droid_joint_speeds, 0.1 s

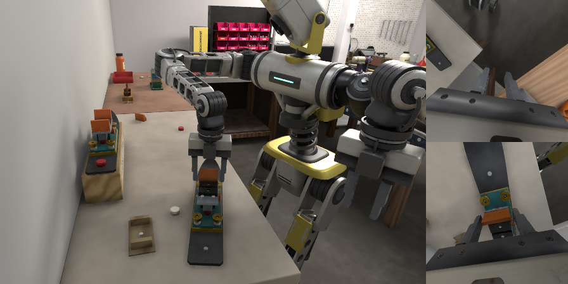R joints 94 15 -100 103 91 -80 -145, 377 2 87, 1 0 -100, -79 61 -1, 64. L joints 47 80 -23 116 95 -115 -135, 334 388 216, -1 0 -100, -21 98 0, 34. Torso joints 425. Base. Camera 786 555 514, -55 -72 -42, -81 59 3

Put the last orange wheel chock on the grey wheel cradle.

[0.10, 0.02, 0.11, 0.02, 0.12, -0.11, -0.01, 0.41, 0.00, 0.01, 0.00, 0.00, 0.00, 0.00, 0.00, 0.69, 0.000, 0.000, 0.000, 0.00]
